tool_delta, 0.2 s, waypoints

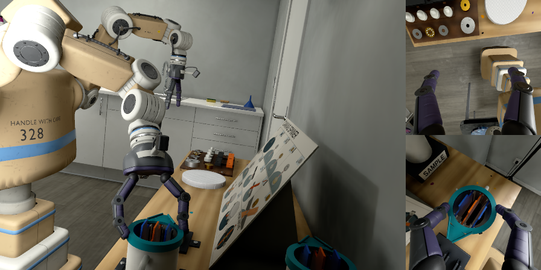R -48 261 518, 26 77 -59, -91 -1 -42, 84, tips 0 -52 146, 0 48 146. L -97 122 1241, 0 100 0, -20 0 -98, 126, tips 0 75 146, 0 -74 147. Base. Camera 1175, 2 18 98, 99 -13 0

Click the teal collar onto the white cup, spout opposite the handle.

R499500502499500499485t500556482i500427462 L500500500
